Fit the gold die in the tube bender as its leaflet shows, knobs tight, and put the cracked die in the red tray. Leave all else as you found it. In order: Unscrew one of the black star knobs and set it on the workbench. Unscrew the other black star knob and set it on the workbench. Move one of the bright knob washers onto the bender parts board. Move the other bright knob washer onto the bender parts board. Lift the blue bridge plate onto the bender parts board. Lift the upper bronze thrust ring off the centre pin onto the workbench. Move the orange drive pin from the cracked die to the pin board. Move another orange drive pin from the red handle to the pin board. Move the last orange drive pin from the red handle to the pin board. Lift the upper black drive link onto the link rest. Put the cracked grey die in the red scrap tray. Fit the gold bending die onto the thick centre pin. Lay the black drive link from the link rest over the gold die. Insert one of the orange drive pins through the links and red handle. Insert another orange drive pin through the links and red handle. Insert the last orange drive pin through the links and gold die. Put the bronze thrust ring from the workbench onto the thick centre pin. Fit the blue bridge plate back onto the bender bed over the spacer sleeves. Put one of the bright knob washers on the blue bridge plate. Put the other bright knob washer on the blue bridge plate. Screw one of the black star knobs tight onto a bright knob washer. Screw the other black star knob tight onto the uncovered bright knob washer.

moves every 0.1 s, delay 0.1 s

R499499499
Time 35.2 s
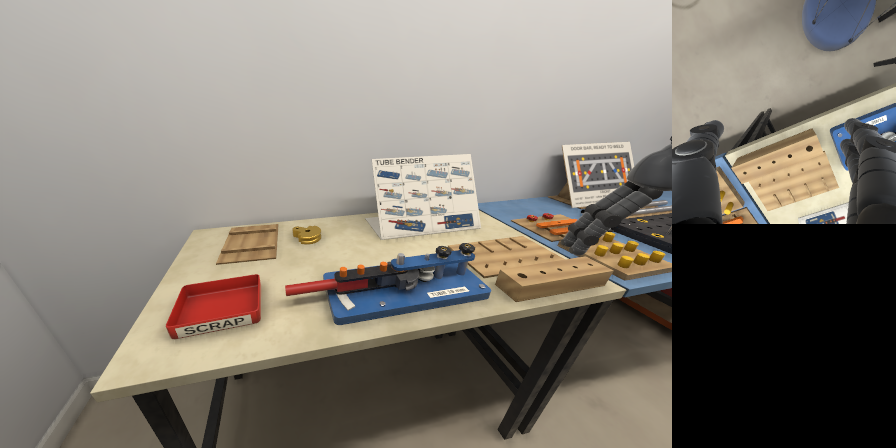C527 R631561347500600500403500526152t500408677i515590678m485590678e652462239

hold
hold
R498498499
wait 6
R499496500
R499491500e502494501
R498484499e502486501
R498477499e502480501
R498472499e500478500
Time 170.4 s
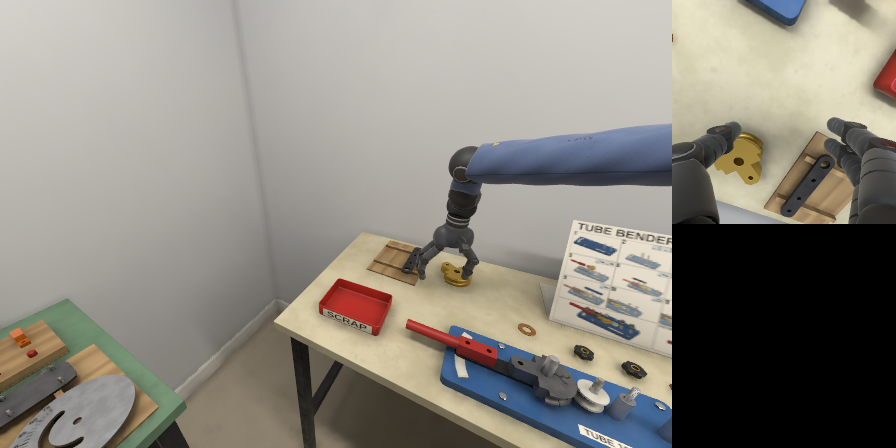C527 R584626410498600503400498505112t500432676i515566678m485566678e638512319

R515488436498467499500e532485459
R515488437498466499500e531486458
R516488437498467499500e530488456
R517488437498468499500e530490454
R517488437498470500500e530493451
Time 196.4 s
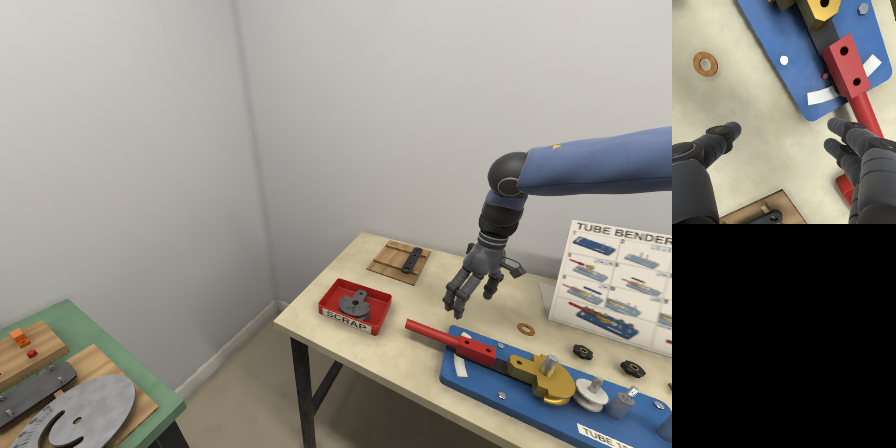C527 R589625384497600499408497462112t500432676i515567678m485567678e653502298

R487505563501533499500e469519543
R488505563501532499500e466520542
R487505563502531499500e463520541
R487504563502528500500e460522541
R487505562501526500500e456524541
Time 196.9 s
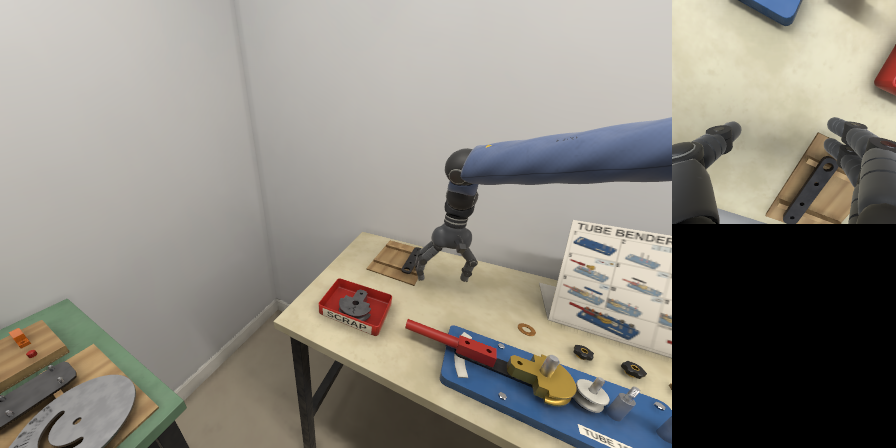C527 R582628417498600499402498518112t500432676i515567678m485567678e634510321

R486507562501522499500
R485508561502518499500
R485510556502513499500
R486512548502509499500
R490513533502505499500
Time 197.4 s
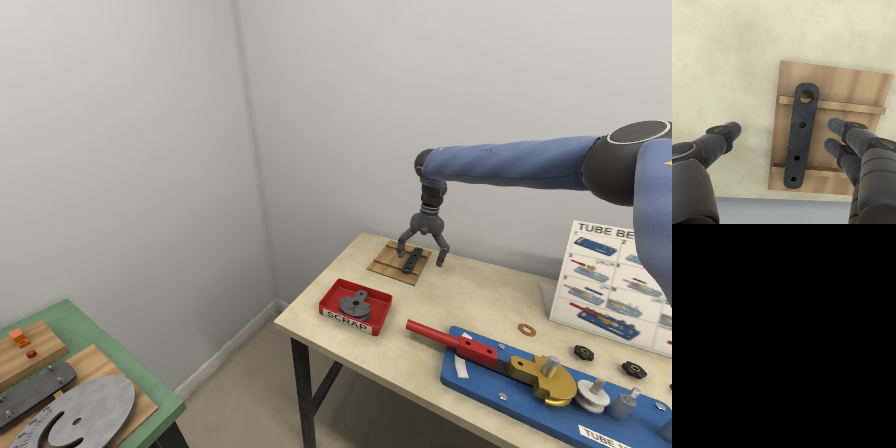C527 R575633448497600500413498549112t500432676i515567678m485567678e608523341

R494512519
R499507507
hold
hold
hold
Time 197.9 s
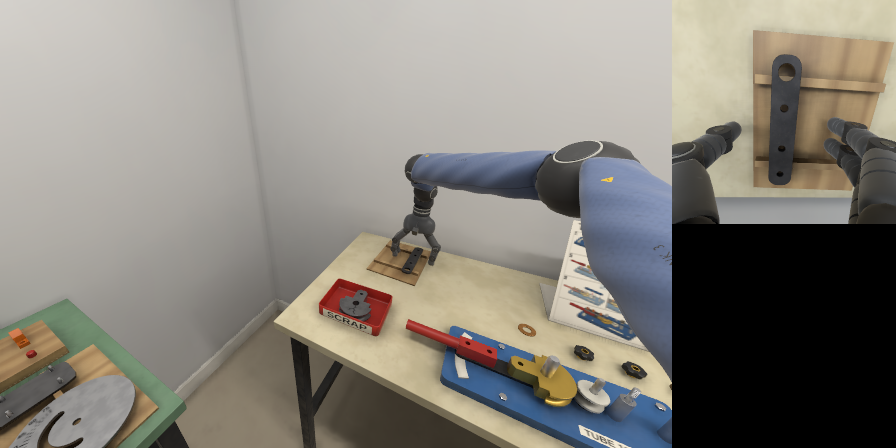C527 R572638456498600501415498552112t500432676i515567678m485567678e596530348

hold
hold
hold
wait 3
R500498498
hold
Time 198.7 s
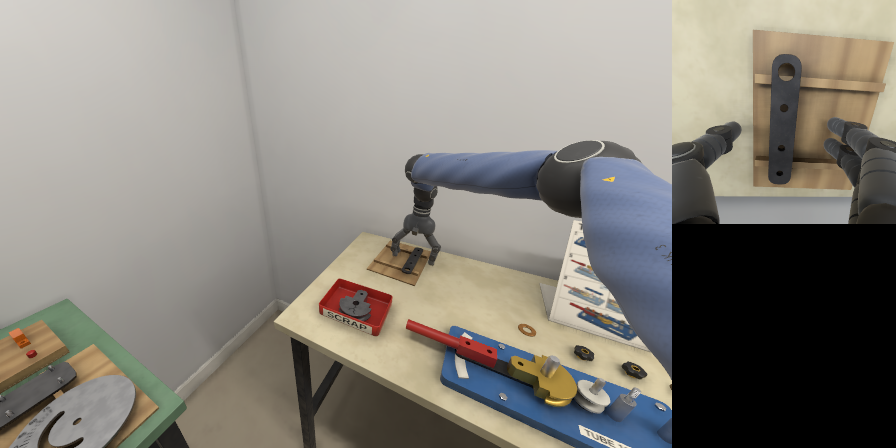C527 R573638456498600501415498552112t500432676i515567678m485567678e597530348

hold
R499499499
Rt500507500i500497500m500496500
R499500499t500514500i500489500m500488500
R499500499i500489500m500488500
R499501499i500489500m500488500
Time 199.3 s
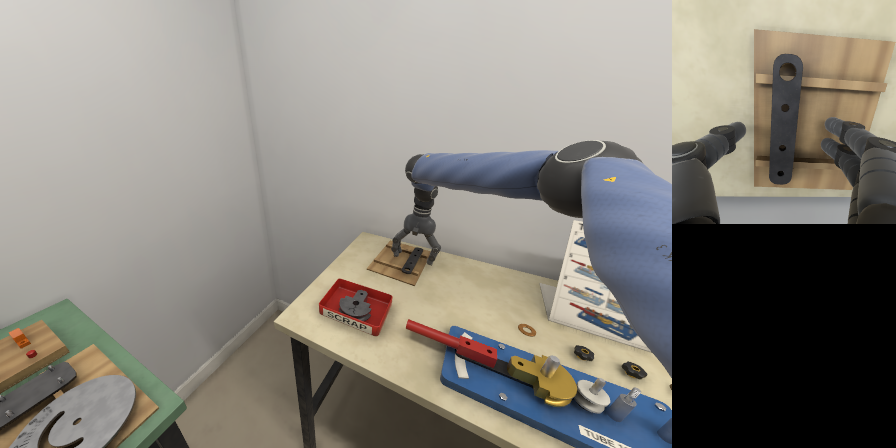C527 R573638456498600501415498552097t500441677i515561678m485560678e597530347

R499501498i500488500m500488498
R499502498t500502500i500488496m500488494
R499502498t500505500i500488492m500488489
R499502499t500509495i500488484m500487484
R499502499499501500500t500512491i500489486m500495493
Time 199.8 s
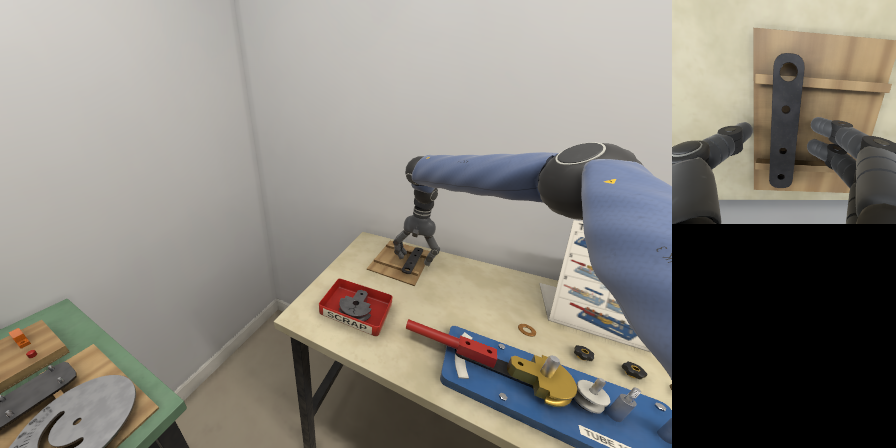C527 R573639455498600501415498552070t500448676i515542673m485540670e597531348

Rt500512486i500496492m500496493
R498502498t500511488i500501500m500501499
R499504498t500509498i500498500m500496497
R499507498t500496504i500498498m500498499
R499508499t500498499e495508503
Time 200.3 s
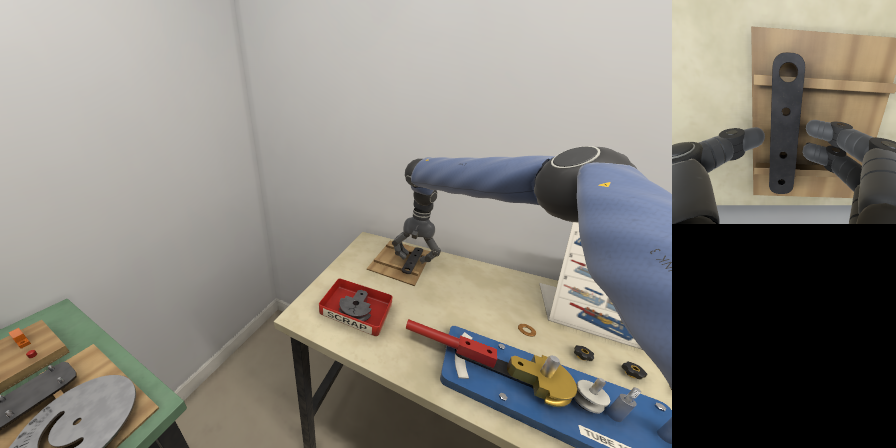C527 R573642455498600500415498553046t500466663i515534662m485534661e597533348

R499508499t500500494m500500499e495507503
R499504499t500504495i500498499m500498499
Rt500507499i500494498m500494498
Rt500500499i500500499m500500499
Rt500499498i500502500m500502500
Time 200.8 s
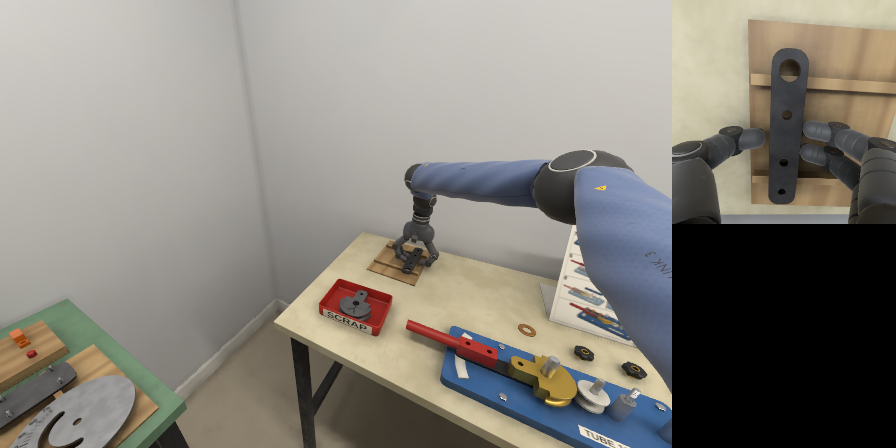C527 R573645455498600500415498553040t500467660i515530659m485530659e597534348

Ri500503501
Rm500502501
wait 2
R498499500t500507500i500492500m500492500
Rt500510500i500488500m500488500
Rt500513500i500488500m500488500
